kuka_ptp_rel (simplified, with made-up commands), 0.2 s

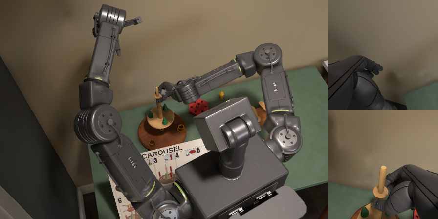R joints 101 33 -108 116 43 -64 135, 547 -22 254, 22 51 -83, 92 -40 -1, 12, tips 14 28 104, 20 52 105, 5 52 105, -8 36 47, -18 35 43. L joints 145 16 -120 62 117 -77 38, 581 101 587, 0 0 -100, -100 0 0, 81, tips 13 10 103, 18 -89 104, 3 -90 105, -11 -90 102, -24 -88 86. Torso joints 724. Base. Camera -310 340 1439, 54 -24 -80, -48 -87 -6

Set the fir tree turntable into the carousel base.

R: PTP_REL {A1 -3.20, A2 -0.56, A3 -1.49, A4 -0.90, A5 -4.44, A6 0.79, A7 2.07}
R: GRIP(0.0)
L: PTP_REL {A1 0.02, A2 0.02, A3 -0.01, A4 0.07, A5 -0.01, A6 0.02, A7 0.04}
